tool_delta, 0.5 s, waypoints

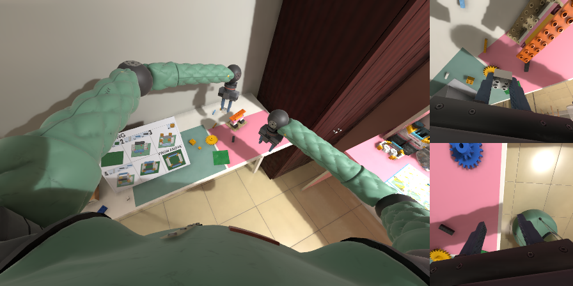R 278 729 482, 0 100 0, 65 0 -76, 60. L 62 682 718, -16 94 -31, 88 0 -47, 30. Base. Head 5 55. Camera 846, 0 83 56, 100 0 0

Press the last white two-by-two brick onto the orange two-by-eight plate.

R500500500500499500500 L576568506514502538470 B500500500
